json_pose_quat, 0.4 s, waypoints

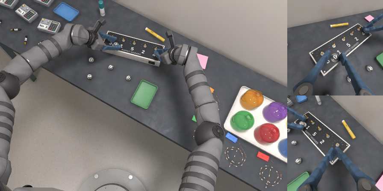R 789 -59 67, 40 49 -78, 77 -63 0, 0. L 782 154 70, 47 -50 -73, -73 -68 0, 35. Camera 163 -102 1091, 36 5 -93, 25 -97 4
{"right": {"position": [0.789, -0.059, 0.067], "rotation": [0.143, -0.851, -0.404, -0.303], "gripper": 0.000}, "left": {"position": [0.782, 0.154, 0.070], "rotation": [0.147, 0.853, -0.372, 0.337], "gripper": 0.035}}

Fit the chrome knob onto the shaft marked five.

{"right": {"position": [0.789, -0.059, 0.058], "rotation": [0.142, -0.853, -0.403, -0.301]}, "left": {"position": [0.782, 0.154, 0.069], "rotation": [0.146, 0.853, -0.372, 0.336], "gripper": 0.025}}
